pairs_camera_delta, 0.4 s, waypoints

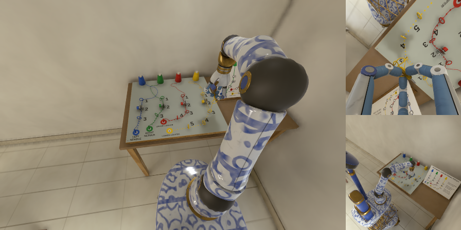R 224 -100 664, 1 64 77, -41 -70 59, 10, tips 0 -12 131, 12 6 133, -12 6 132. Base. Head -6 51. Camera 1426, 0 -62 -78

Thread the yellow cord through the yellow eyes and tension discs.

position x=+8 y=-4 z=-16 rotation rx=+1.3 ry=-1.2 rz=-1.2 grip=-3 thumb thumb_x=+0 thumb_y=+0 thumb_z=+0 index index_x=-2 index_y=-1 index_z=-1 middle middle_x=+2 middle_y=+0 middle_z=-1 | base forward=+0 left=+0 turn_left=+0.0 | head pan=+0.1 tilt=+0.0
